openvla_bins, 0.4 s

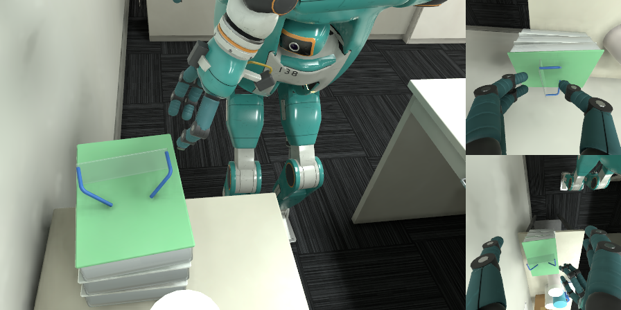R -167 -271 647, -8 70 71, 99 -6 16, 126, tips 0 -75 146, 12 74 147, -12 74 147. L -74 -46 587, -50 63 59, 14 73 -66, 49, tips 0 33 145, 12 -32 146, -12 -32 146. Camera 649, 8 -70 -71

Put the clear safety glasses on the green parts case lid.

128 128 128 128 128 128 255 128 128 128 128 128 128 128 128 128 166 124 122 126 142 144 101 128 128 128 128 128 128 128 128 128
